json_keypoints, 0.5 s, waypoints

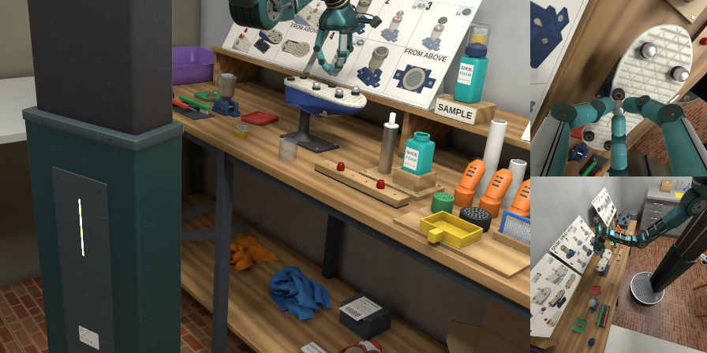R 617 -69 213, 0 0 -100, -95 30 0, 14, tips 0 -15 152, 13 8 152, -13 7 152. Base. Camera -752 -641 504, 81 44 -38, 50 -86 6
{"arm": {"points": [617.1, -69.4, 333.0, 633.3, -74.3, 213.0, 601.2, -64.2, 212.9], "thumb": [0.0, -15.5, 152.0], "index": [13.1, 7.5, 152.2], "middle": [-12.9, 7.4, 152.4]}, "base": [0.0, 0.0, 0.000]}

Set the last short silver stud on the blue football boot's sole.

{"arm": {"points": [617.3, -69.0, 311.0, 627.1, -72.5, 191.0, 607.3, -66.0, 191.0], "thumb": [0.0, -10.5, 149.8], "index": [7.2, 3.3, 148.7], "middle": [-8.7, 3.3, 150.2]}, "base": [1.1, 0.0, 0.000]}
